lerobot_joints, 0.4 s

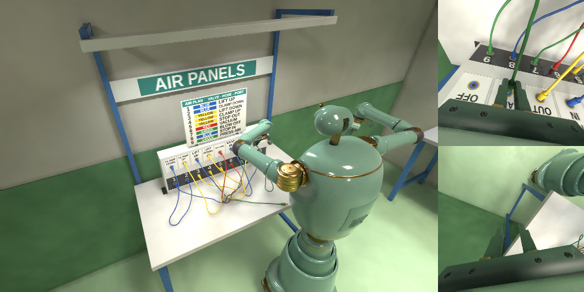R joints 94 105 -76 115 137 -110 6, 323 -498 277, 15 14 -98, -64 77 1, 31. L joints 96 17 -89 86 93 -97 100, 599 52 230, 46 0 -89, 0 100 0, 13. Torso joints 339. Base. Camera -477 803 1079, 76 -33 -55, -42 -90 -4
{"right_j1.pos": 93.7, "right_j2.pos": 105.2, "right_j3.pos": -75.7, "right_j4.pos": 115.3, "right_j5.pos": 137.2, "right_j6.pos": -109.6, "right_j7.pos": 6.5, "right_grip.pos": 29, "left_j1.pos": 95.6, "left_j2.pos": 17.5, "left_j3.pos": -89.0, "left_j4.pos": 85.6, "left_j5.pos": 92.7, "left_j6.pos": -97.0, "left_j7.pos": 99.6, "left_grip.pos": 12, "t1.pos": 339.2, "forward.pos": 0.0, "left.pos": 0.0, "turn_left.pos": 0.0}

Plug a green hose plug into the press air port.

{"right_j1.pos": 93.7, "right_j2.pos": 105.2, "right_j3.pos": -75.7, "right_j4.pos": 115.2, "right_j5.pos": 137.2, "right_j6.pos": -109.6, "right_j7.pos": 6.5, "right_grip.pos": 29, "left_j1.pos": 94.5, "left_j2.pos": 16.2, "left_j3.pos": -88.5, "left_j4.pos": 81.5, "left_j5.pos": 91.8, "left_j6.pos": -95.5, "left_j7.pos": 97.0, "left_grip.pos": 0, "t1.pos": 339.2, "forward.pos": 0.0, "left.pos": 0.0, "turn_left.pos": 0.0}
